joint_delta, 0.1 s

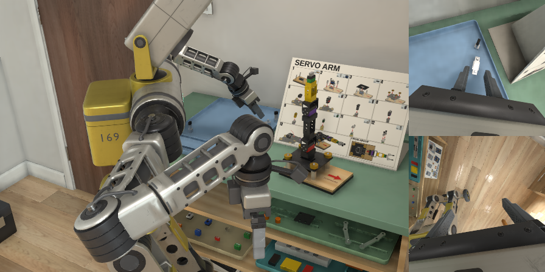R joints 97 110 -74 134 -75 108 -155, 220 -409 249, 0 0 -100, 0 -100 0, 110. L joints 99 99 -123 113 -128 45 52, 388 494 66, 50 17 -85, 34 -94 1, 34. Torso joints 414. Base. Camera 94 -1193 876, 5 88 -46, 99 -9 -6

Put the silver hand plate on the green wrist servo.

L495495494495491490511500 B500500500
